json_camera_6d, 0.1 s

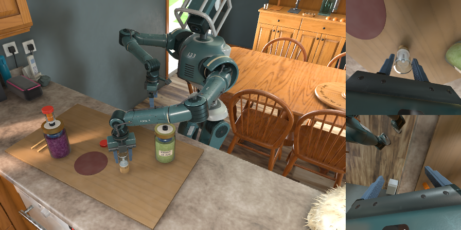R -103 -75 1424, -1 82 57, -10 57 -82, 110. L -212 189 1136, -2 81 58, 96 -14 23, 47. Base. Camera 901, 2 -81 -58
{"right": {"position": [-0.103, -0.075, 1.424], "rotation": [0.995, 0.063, -0.076, -0.099, 0.569, -0.817], "gripper": 0.110}, "left": {"position": [-0.212, 0.189, 1.136], "rotation": [-0.268, -0.564, 0.781, 0.963, -0.141, 0.228], "gripper": 0.047}, "base": [0.000, 0.000, 0.000]}

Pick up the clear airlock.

{"right": {"position": [-0.103, -0.075, 1.424], "rotation": [0.995, 0.063, -0.076, -0.099, 0.569, -0.816], "gripper": 0.110}, "left": {"position": [-0.213, 0.188, 1.137], "rotation": [-0.265, -0.564, 0.782, 0.964, -0.139, 0.227], "gripper": 0.028}, "base": [0.000, 0.000, 0.000]}
